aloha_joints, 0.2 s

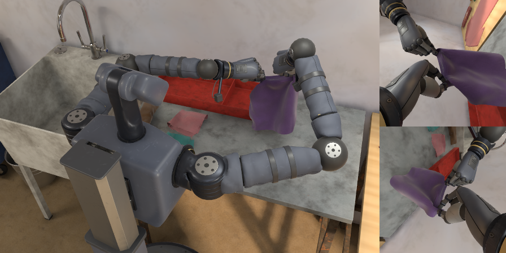R joints 99 59 -67 96 94 -78 -73, 594 -289 326, 71 -23 -67, -1 94 -34, 0, tips 17 41 123, 21 55 125, 7 45 63, -10 43 56, -22 42 51. L joints 92 12 -84 95 36 -42 22, 596 -173 264, 70 -22 -67, -14 89 -44, 0, tips 16 -41 122, 16 -55 124, 7 -45 63, -10 -43 56, -22 -42 51. Torso joints 606. Base. Camera -539 -555 1141, 62 38 -68, 48 -88 -6
[1.612, 0.203, -1.461, 1.650, 0.621, -0.730, 0.389, 0.00, 0.016, -0.041, 0.122, 0.016, -0.055, 0.124, 0.007, -0.045, 0.063, -0.010, -0.043, 0.056, -0.022, -0.042, 0.051, 1.728, 1.027, -1.166, 1.681, 1.647, -1.356, -1.274, 0.00, 0.017, 0.041, 0.123, 0.021, 0.055, 0.125, 0.007, 0.045, 0.063, -0.010, 0.043, 0.056, -0.022, 0.042, 0.051, 0.606, 0.000, 0.000, 0.000]

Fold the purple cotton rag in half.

[1.612, 0.204, -1.461, 1.650, 0.621, -0.730, 0.389, 0.00, 0.017, -0.053, 0.118, 0.018, -0.041, 0.118, 0.006, -0.045, 0.063, -0.011, -0.042, 0.056, -0.022, -0.042, 0.051, 1.728, 1.027, -1.166, 1.681, 1.646, -1.356, -1.274, 0.00, 0.017, 0.056, 0.117, 0.019, 0.039, 0.117, 0.007, 0.045, 0.063, -0.011, 0.042, 0.056, -0.022, 0.042, 0.051, 0.606, 0.000, 0.000, 0.000]
